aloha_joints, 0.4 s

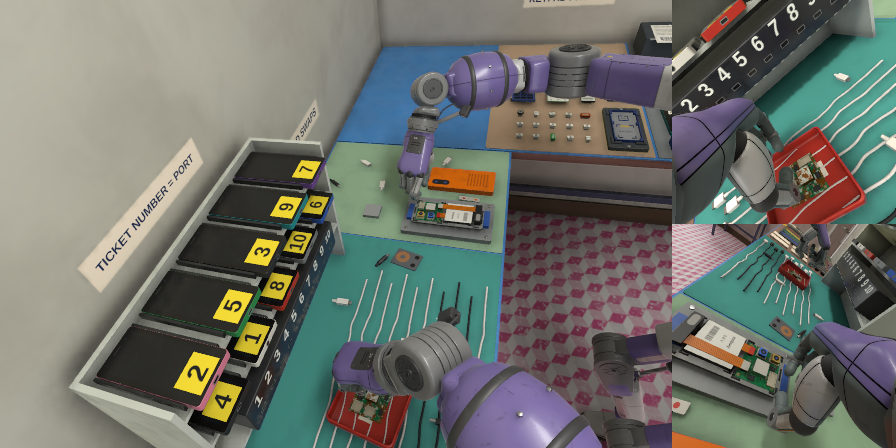R joints 106 47 -70 70 109 -73 -62, 595 -217 50, 1 1 -100, 20 98 1, 12, tips 18 27 107, 18 66 108, 6 43 74, -10 40 66. L joints 116 57 -89 95 67 -54 32, 619 243 62, 0 0 -100, -98 22 0, 12, tips 18 -28 107, 18 -66 108, 6 -44 74, -10 -40 66. Torso joints 336. Base. Camera 500 504 719, 28 -64 -71, -96 -25 -15
[2.033, 0.986, -1.548, 1.655, 1.176, -0.937, 0.565, 0.13, 0.018, -0.028, 0.107, 0.018, -0.066, 0.108, 0.006, -0.044, 0.074, -0.010, -0.040, 0.066, 1.842, 0.817, -1.229, 1.223, 1.907, -1.266, -1.078, 0.13, 0.018, 0.027, 0.107, 0.018, 0.066, 0.108, 0.006, 0.043, 0.074, -0.010, 0.040, 0.066, 0.336, 0.000, 0.000, 0.000]

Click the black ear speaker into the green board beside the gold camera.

[2.034, 0.986, -1.548, 1.655, 1.176, -0.939, 0.565, 0.13, 0.018, -0.027, 0.106, 0.018, -0.066, 0.108, 0.006, -0.044, 0.075, -0.010, -0.040, 0.066, 1.822, 0.944, -1.187, 1.083, 1.936, -1.247, -1.103, 0.12, 0.017, 0.028, 0.106, 0.018, 0.066, 0.108, 0.006, 0.043, 0.074, -0.010, 0.040, 0.066, 0.335, 0.000, 0.000, 0.000]
